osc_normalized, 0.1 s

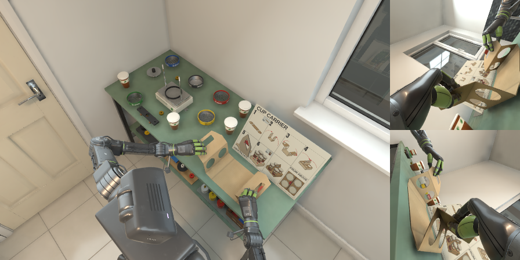R 483 -81 87, 80 36 -48, 13 68 72, 0, tips 21 42 123, 20 54 127, 4 52 126, -11 43 120, -28 48 109. L 488 213 123, 81 -40 -43, -10 63 -77, 0, tips 16 -39 125, 27 -50 125, 5 -51 125, -13 -47 122, -27 -49 109. Base. Camera -12 -273 1266, 40 43 -81, 71 -70 -3

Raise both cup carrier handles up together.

[-0.001, -0.022, 0.037, -0.008, 0.001, -0.004, 1.00, 0.000, 0.000, 0.000, 0.000, 0.000, 0.000, 0.000, 0.000, 0.000, 0.000, 0.000, 0.000, 0.000, 0.000, 0.000, -0.001, -0.060, 0.023, 0.015, -0.002, -0.006, 1.00, 0.000, 0.000, 0.000, 0.002, -0.008, 0.003, 0.000, 0.000, 0.000, 0.000, 0.000, 0.000, 0.000, 0.000, 0.000, 0.000, 0.000, 0.000]
